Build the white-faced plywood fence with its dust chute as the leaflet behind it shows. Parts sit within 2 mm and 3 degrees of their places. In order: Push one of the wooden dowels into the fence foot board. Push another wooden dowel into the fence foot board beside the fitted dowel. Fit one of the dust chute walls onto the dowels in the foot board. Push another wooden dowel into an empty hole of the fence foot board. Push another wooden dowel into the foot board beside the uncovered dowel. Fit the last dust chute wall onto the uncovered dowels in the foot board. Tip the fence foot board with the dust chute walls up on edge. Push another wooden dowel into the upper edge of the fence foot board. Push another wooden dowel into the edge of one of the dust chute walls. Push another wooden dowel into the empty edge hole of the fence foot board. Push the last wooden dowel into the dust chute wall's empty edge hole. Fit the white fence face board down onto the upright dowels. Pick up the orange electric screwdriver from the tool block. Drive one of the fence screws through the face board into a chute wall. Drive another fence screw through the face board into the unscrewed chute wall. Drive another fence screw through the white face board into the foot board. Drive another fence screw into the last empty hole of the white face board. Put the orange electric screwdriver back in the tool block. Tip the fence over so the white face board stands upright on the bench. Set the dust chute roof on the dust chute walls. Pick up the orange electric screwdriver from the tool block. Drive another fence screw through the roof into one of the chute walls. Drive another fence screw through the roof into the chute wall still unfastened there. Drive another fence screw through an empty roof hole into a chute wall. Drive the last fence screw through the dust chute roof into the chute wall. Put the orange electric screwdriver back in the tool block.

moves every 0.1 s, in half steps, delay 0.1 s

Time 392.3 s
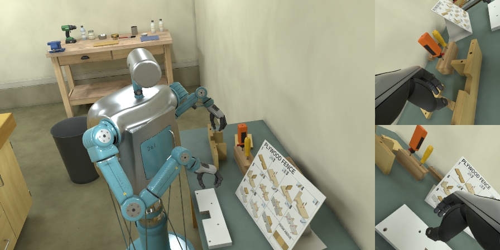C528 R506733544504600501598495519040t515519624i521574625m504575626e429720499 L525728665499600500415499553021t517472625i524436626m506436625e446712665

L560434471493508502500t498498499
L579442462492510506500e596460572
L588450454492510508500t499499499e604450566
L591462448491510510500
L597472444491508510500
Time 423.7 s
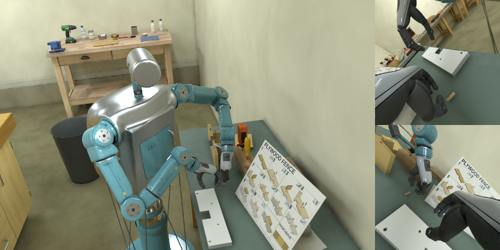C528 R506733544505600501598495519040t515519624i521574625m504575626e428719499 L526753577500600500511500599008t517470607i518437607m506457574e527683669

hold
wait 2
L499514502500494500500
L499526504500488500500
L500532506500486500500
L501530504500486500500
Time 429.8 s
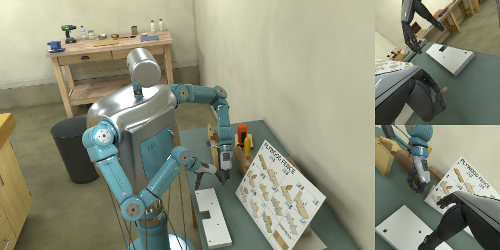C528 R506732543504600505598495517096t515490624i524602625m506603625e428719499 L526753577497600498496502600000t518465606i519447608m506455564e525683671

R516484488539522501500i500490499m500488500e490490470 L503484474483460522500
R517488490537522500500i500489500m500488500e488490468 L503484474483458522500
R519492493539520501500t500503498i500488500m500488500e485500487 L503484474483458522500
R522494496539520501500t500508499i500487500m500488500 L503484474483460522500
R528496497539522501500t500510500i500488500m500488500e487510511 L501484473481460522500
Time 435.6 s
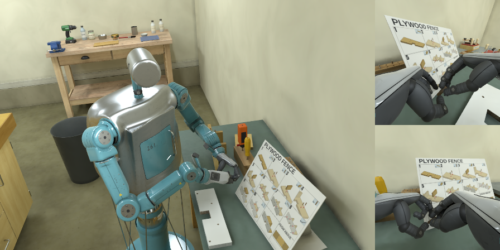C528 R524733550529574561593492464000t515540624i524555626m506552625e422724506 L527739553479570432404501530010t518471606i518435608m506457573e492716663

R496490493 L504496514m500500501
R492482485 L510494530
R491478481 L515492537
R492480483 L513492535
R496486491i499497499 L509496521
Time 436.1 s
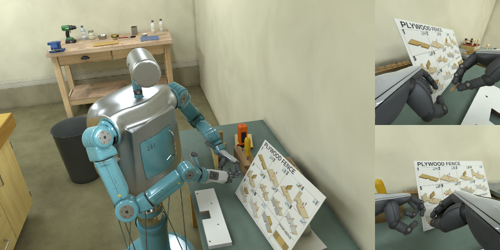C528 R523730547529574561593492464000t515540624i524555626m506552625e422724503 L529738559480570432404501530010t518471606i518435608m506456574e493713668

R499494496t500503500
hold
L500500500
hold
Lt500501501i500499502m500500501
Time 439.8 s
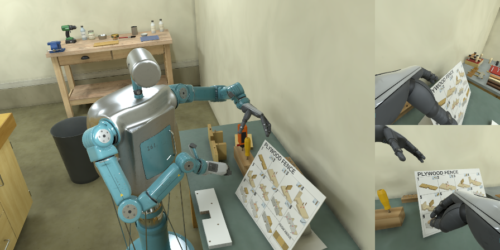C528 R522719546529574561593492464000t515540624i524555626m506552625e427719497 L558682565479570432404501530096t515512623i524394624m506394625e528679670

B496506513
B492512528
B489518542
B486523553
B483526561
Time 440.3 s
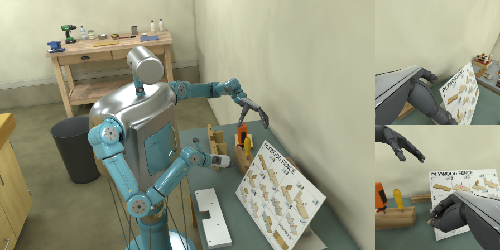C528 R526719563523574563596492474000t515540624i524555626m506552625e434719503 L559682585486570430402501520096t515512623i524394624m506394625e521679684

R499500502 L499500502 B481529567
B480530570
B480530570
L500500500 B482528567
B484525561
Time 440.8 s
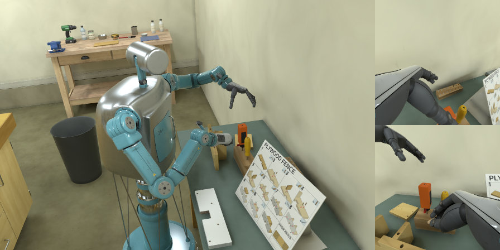C528 R528719610506574567600492500000t515540624i524555626m506552625e455719527 L554683640505570429400501494096t515512623i524394624m506394625e492679724

B486522552
B489517540
B493511527
B497505513
hold
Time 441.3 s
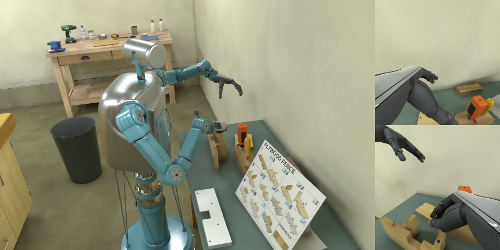C528 R523719638495574567598492516000t515540624i524555626m506552625e465719547 L544682672517570431403501478096t515512623i524394624m506394625e466679747

hold
hold
hold
R496502493483494497500
R490502484468488493500
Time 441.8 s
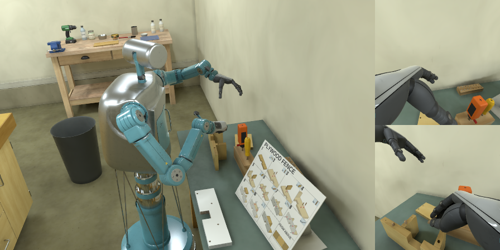C528 R523719637495575566598492516000t515540624i524555626m506552625e465719547 L545682671516570431403501478096t515512623i524394624m506394625e466679748

R487502481459484490500
R486504483458484491500
R486504483458484491500
R486504483460484491500
R486504483460482491500
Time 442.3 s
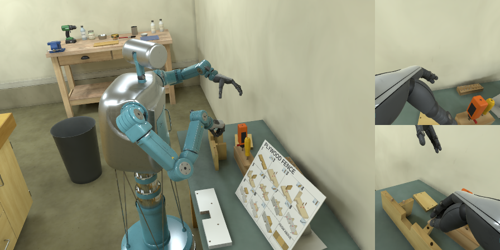C528 R520721631495594534594493533000t515540624i524555626m506552625e475712546 L545682671516570431403501478096t515512623i524394624m506394625e466679748

R487506484459484492500
R489510486462486493500
R492514489468488493500
R493520493482492496500
R497526497
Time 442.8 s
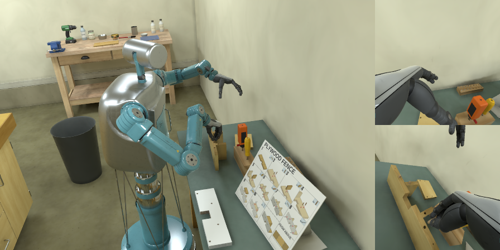C528 R517723626500600501589499546000t515540624i524555626m506552625e483706548 L545682671516570431403501478096t515512623i524394624m506394625e466679748

R499524499499500501500
R500514500
R500506500
hold
hold
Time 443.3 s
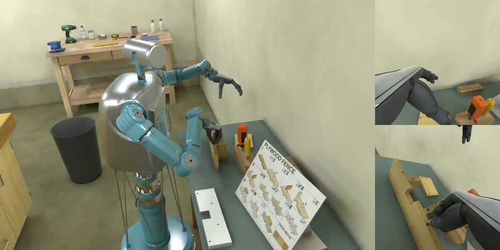C528 R517728626500600500589500546000t515540624i524555626m506552625e482707548 L545682671516570431403501478096t515512623i524394624m506394625e466679748

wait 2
R499502499501500496500
R499504496503500492500
R499504496503500492500
R500504497500500494500
R500502500500500497500
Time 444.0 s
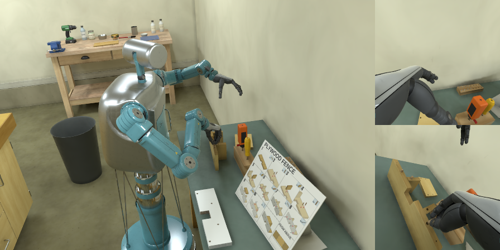C528 R517728625504600502589496546000t515540624i524555626m506552625e480708546 L545682671516570431403501478096t515512623i524394624m506394625e466679748

R500500500
hold
hold
hold
R499504499501500496500
R499508499503500494500
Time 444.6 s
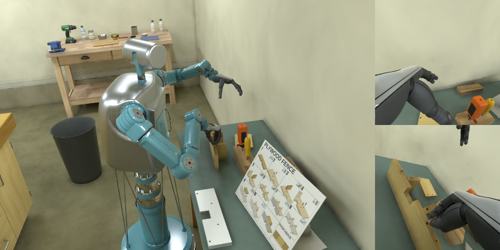C528 R517729625505600502588495546000t515540624i524555626m506552625e480708546 L545682671516570431403501478096t515512623i524394624m506394625e466679748

R499510499
R499510499e499498493
R500508500
R500504500
R500502500
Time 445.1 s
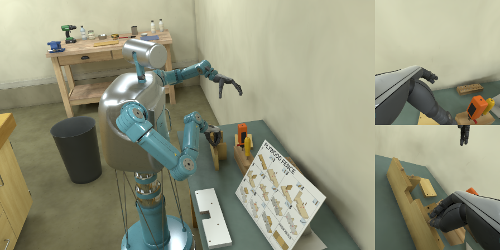C528 R517731625508600503588492546000t515540624i524555626m506552625e479709544 L545682671516570431403501478096t515512623i524394624m506394625e466679748

R500502500
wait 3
Rt500502500i500498500
Rt500499500i500499500
Ri500501500m500501500
Rt500498500i500502500m500502500
Rt500498500i500503500m500503500
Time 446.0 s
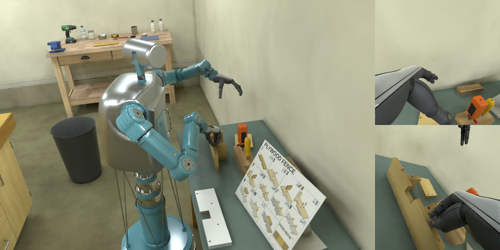C528 R517731625508600503588492546000t515539624i524556626m506551625e478709544 L545682671516570431403501478096t515512623i524394624m506394625e466679748

Rt500497500i500503500m500504500
Rt500492500i499508499m500513500
Ri500506499
Ri500503500m500507500
hold
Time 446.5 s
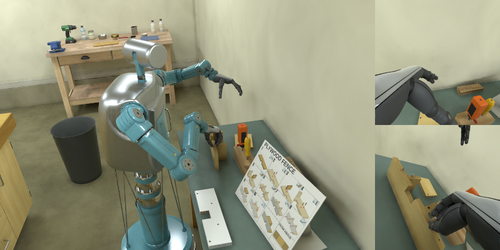C528 R517731625508600503588492546016t515532624i523563625m506562625e478709544 L545682671516570431403501478096t515512623i524394624m506394625e466679748

R501494501m500499500
R501486501
R501478501
R504476501
R507480504
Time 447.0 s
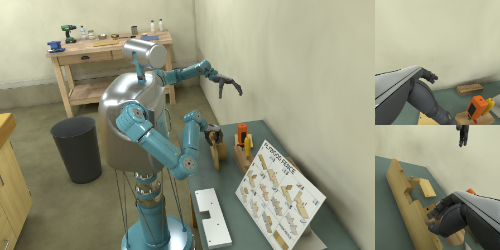C528 R517729625508600503588492546018t515530624i524563626m506563625e479708545 L545682671516570431403501478096t515512623i524394624m506394625e466679748

R514486509
R517494512
R517500512
R513508507
R506514503
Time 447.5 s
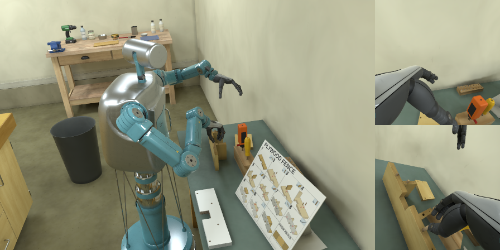C528 R520726628508600503588492546018t515530624i524563626m506563625e482706548 L545682671516570431403501478096t515512623i524394624m506394625e466679748

R501520501
R500522500
R499528499t501500500
R500534497
R500538497
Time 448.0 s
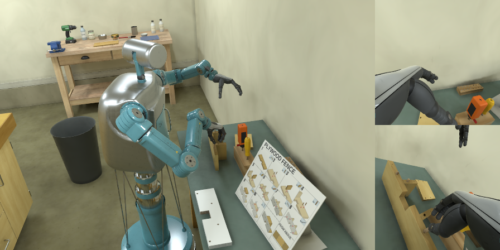C528 R521728628508600503588491546018t514530624i524563626m506563625e481707548 L544682671517570431403501478096t515512623i524394624m506394625e466679748

R499542496
R499544496499500499500t503500501
Rt503499501
hold
Rt504497502
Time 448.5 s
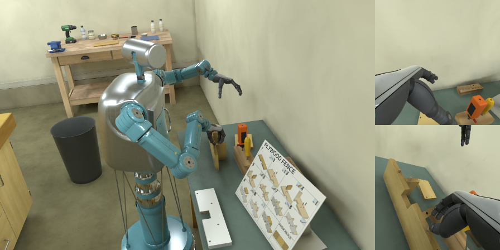C528 R520731628509600503588491547016t513532623i524563626m506563625e480708547 L544682671517570431403501478096t515512623i524394624m506394625e466679748

hold
R503536497t505496502
R503542497
R501548496t505495502
R499550496
R500546497t506495502
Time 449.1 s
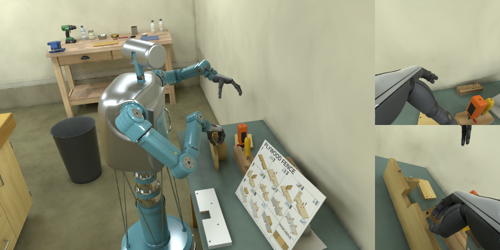C528 R520731628509600503588490547016t514532623i524563626m506563625e479708547 L544682671517570431403501478096t515512623i524394624m506394625e466679748

R503536497
R504526499t506493503
Rt506493503
R500526500
Rt506494502
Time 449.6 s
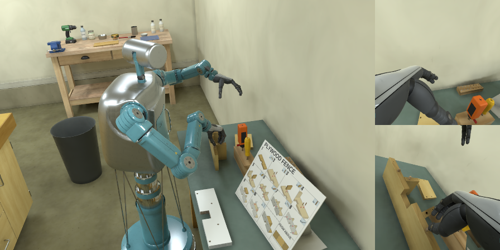C528 R521731628509600503588491547018t515531625i524563626m506563625e480708547 L544682671516570431403501478096t515512623i524394624m506394625e466679748

hold
hold
Rt506494501
R497528497
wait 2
Rt506493501
R499522499
R500510500t505493501
R501494501e508494500
R500478503e513488502
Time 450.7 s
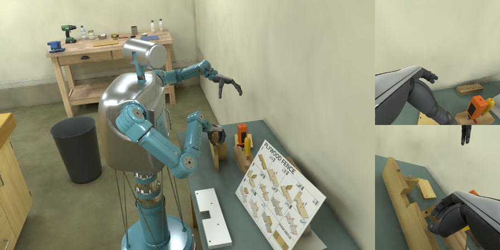C528 R521731628508600503588491547019t517530624i524563626m506563625e480708547 L544682671516570431403501478096t515512623i524394624m506394625e466679748

R499462501t499500500
R499458499t496504499
R500468500t495505499
R501484501
hold
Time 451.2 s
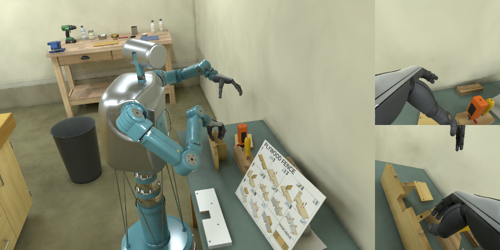C528 R521723628509600503588491546021t517528625i524563626m506563625e483705548 L545682671516570431403501478096t515512623i524394624m506394625e466679748

hold
Rt500501500 B500499500
B502495497
B506486492
B510474486
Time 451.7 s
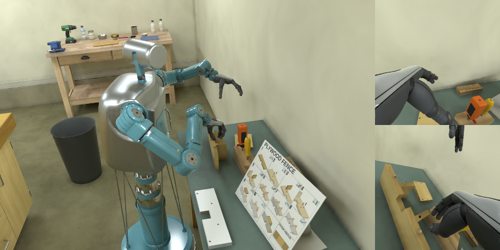C528 R521722626509600503588491546019t515530624i524563626m506563625e483705547 L545682670516570431402501478096t515512623i524394624m506394625e466679747

B514464481
R500500494 B517456476
B519449473
B521444470
B522441468
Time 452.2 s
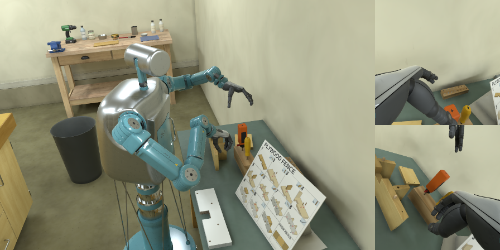C528 R527722593509600502592491538018t515530624i524563626m506563625e482705521 L554683634510570430401501487096t515512623i524394624m506394625e481679721

B522440468
B521442469
B520446471
B518451473
B515458477
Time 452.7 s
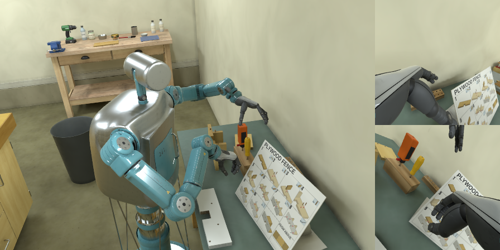C528 R529722546509600501596491527018t515530624i524563626m506563625e476705480 L561682584501571429400501499096t515512623i524394624m506394625e499679679

B512468482
B509478488
B505489494
hold
hold
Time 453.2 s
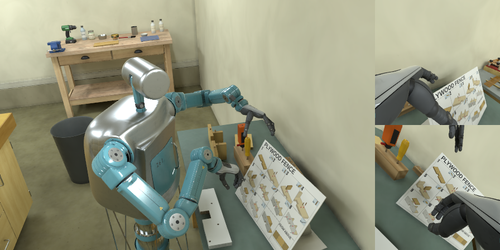C528 R529723527509600501597491522018t515530624i524563626m506563625e471705460 L563682562498571429400501504096t515512623i524394624m506394625e506679657

L524498514506508501500t500493501i500503501m500503500 B500500500
L552496522515516502500t500487501i500508501m500508500
L577502527523522500500t500485501i500511501m500512500
L588514531526528499500t499487500i500512500m500512500
L590530528525532494500t499487500i500511500m500512500
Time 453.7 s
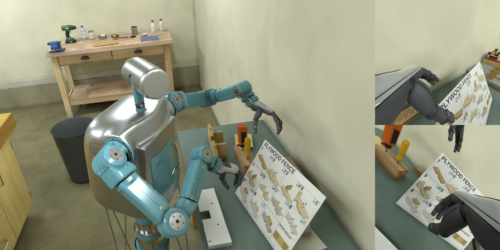C528 R528722527509600500597491522018t515530624i524563626m506563625e471705460 L574683568489579439401499516080t516498624i524404626m506403625e512677654

L588544519522532490500t500486500i500511500m500512500
L584558515521530487500t500484500i500512500m500512500
L576568512521528484500t500487500i500511500m500512500
L566578511521526480500t500490500i500512500m500512500
L555586509522524478500t500492500i500512500m500512500
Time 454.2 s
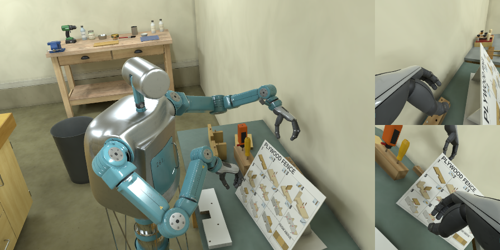C528 R529722527509600500597491522018t515530624i524563626m506563625e471705460 L596697573482590460410502544041t515478624i524422626m506422625e524681639

L547590507522520478500t500493500i500513500m500512500
L541594505523518481500t500498500i500506500m500505500
L535598504524516484500t500497500i500505500m500505500
L534598501525514485500t500497499i500502499m500502499
L536596498524512486500t500499500i500502500m500502500
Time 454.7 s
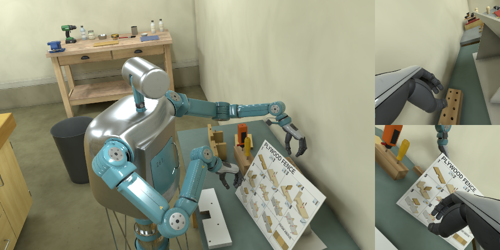C528 R528722527509600500597491522018t515530624i524563626m506563625e471705460 L608722575493598481420506560021t515471625i524435626m506435625e528686629

L537592496522510490500t500498500i500502500m500501500
L530572497518508492500t501495499i500503499m500503499
L523552497515506495500t501500500i500500499m500501500
L514532499509504496500t500501500i500499500
L510520499506502497500
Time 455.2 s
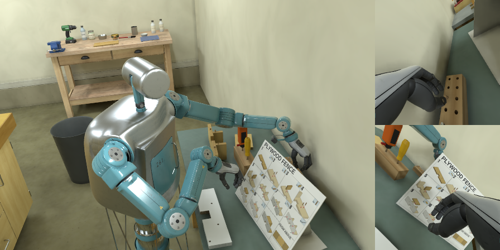C528 R528722527509600500597491522018t515530624i524563626m506563625e471705460 L615742575499600498426500567015t516467624i524438625m506437625e532689616

hold
L503502499
hold
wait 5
L499500497
hold
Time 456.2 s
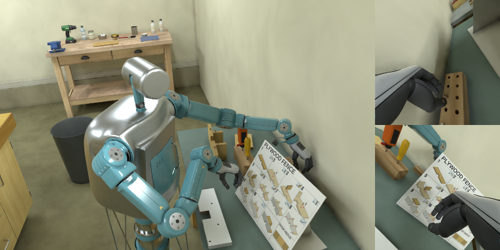C528 R528722527509600500597491522018t515530624i524563626m506563625e471705460 L617743575500600500426500567018t515469624i524437625m506437625e532689613

hold
hold
L501512498
L500524496
L500528496
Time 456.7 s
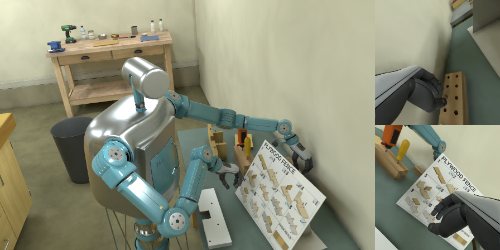C528 R528722527509600500597491522018t515530624i524563626m506563625e471705460 L617745575500600500426500567018t515469624i524437625m506437625e532689613

L500524500
L499514502
hold
Lt500501500
Lt500498500i500502500m500503500
Lt500496500i500504500m500505500
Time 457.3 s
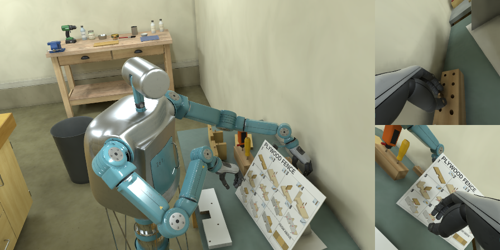C528 R528722527509600501597491522018t515530624i524563626m506563625e471705460 L616749574500600500426500567018t515469624i524437625m506437625e532690611

Li500505500m500505500
Lt500496500i500505500m500505500
Lt500496500i500505500m500505500
Lt500496500i500505500m500505500
Lt500496500i500505500m500505500
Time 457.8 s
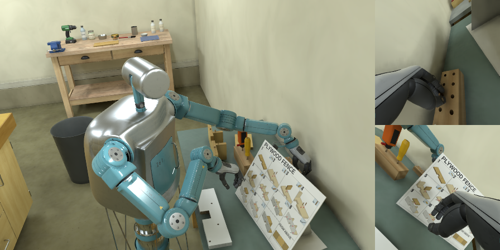C528 R528722527509600501597491522018t515530624i524563626m506563625e471705460 L616749574500600500426500567005t515464624i524444626m506444625e532690611

Lt500496500i500505500m500504500
Lt500499500i500503500m500501500
L500502500t500497499i499502499m500501499
hold
Lt500495499i499503499m500503499
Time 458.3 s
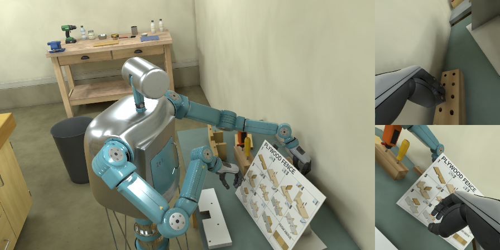C528 R528722527509600501597491522018t515530624i524563626m506563625e471705460 L616749574500600500426500567000t515462624i524447626m506448625e532690611

hold
hold
hold
hold
L500492500
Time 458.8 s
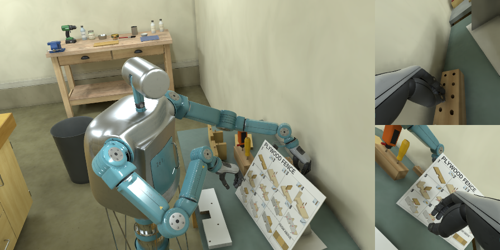C528 R528722527509600501597491522018t515530624i524563626m506563625e471705460 L616749574500600500426500567000t515461625i524447626m507449625e532690611

L500480500
L500472500
L500468500
L501466498
L500466500
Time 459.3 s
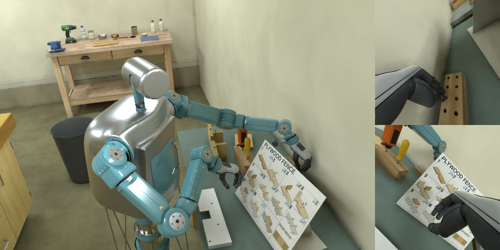C528 R528722527509600501597491522018t515530624i524563626m506563625e471705460 L616743574500600500426500567000t515461625i524447626m507449625e532689613

L502474501
L502482501
hold
L500496500
hold
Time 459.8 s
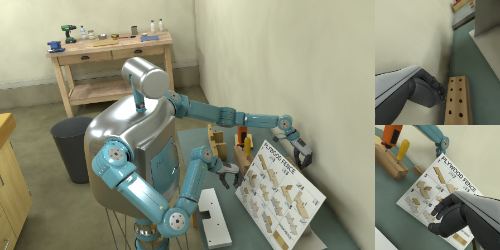C528 R528722527509600501597491522018t515530624i524563626m506563625e471705460 L617738575500600500426500567000t515461625i524447626m507449625e533687614

hold
hold
L491486520
L481470544
L472456567
L468446574
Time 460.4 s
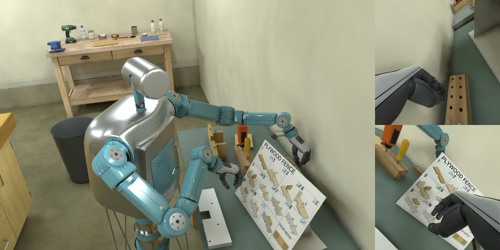C528 R529723527509600501597491522018t515530624i524563626m506563625e471705460 L615735579500600500426500567000t515461625i524447626m507449625e531687620

L468436574e472474579
L470434571
L475440562499500502500
L482452547
L490472524
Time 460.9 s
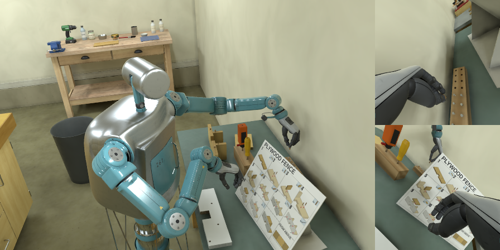C528 R528722527509600501597491522018t515530624i524563626m506563625e471705460 L607719597500600500426500567000t515461625i524447626m507449625e524682639

hold
hold
hold
L500500500
B496500504
B485501515
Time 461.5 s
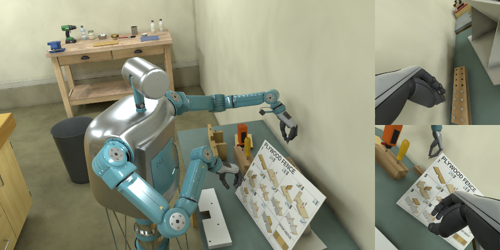C528 R528722527509600500597491522018t515530624i524563626m506563625e471705460 L606715601500600500426500567000t515461625i524447626m507449625e523680641

B470503531
B457504544
B449505552
B447504553
B451504549
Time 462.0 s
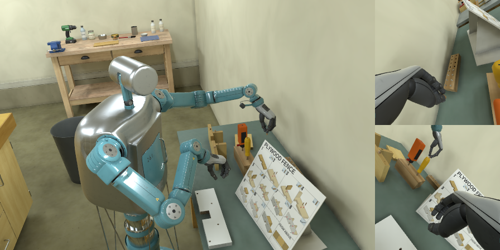C528 R514722548509600502594491534018t515530624i524563626m506563625e466705474 L581715631500600500418500557000t515461625i524447626m507449625e494680660

B461503540
B475502526
B490501511
hold
hold
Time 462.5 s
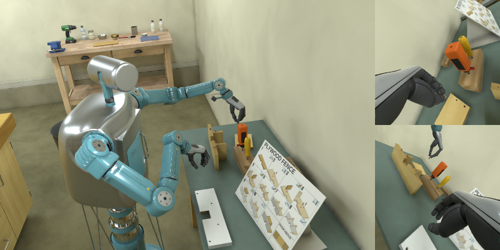C528 R496722567509600503588491546018t515530624i524563626m506563625e459705487 L552715658500600500411500546000t515461625i524447626m507449625e462680676

hold
hold
hold
hold
L477506483500502500500
